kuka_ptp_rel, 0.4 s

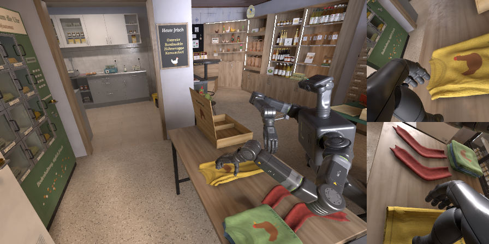R joints 115 20 -87 118 105 -55 5, 315 81 927, -3 -4 -100, -7 100 -4, 68, tips 15 5 125, 21 88 126, 4 88 126, -13 88 121, -27 87 110. L joints 77 61 -43 93 87 -76 -7, 569 323 926, 3 -8 -100, -83 55 -6, 68, tips 15 -5 124, 21 -88 126, 4 -88 125, -13 -89 121, -27 -89 109. Torso joints 170. Base. Camera 596 1067 1543, 24 -88 -42, -97 -24 -6

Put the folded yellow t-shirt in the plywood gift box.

R: PTP_REL {A1 0.37, A2 6.07, A3 0.05, A4 -4.51, A5 -0.06, A6 -1.31, A7 4.27}
R: GRIP(67.9)
L: PTP_REL {A1 2.96, A2 3.44, A3 -2.12, A4 11.37, A5 -5.85, A6 -3.07, A7 23.51}
L: GRIP(68.1)
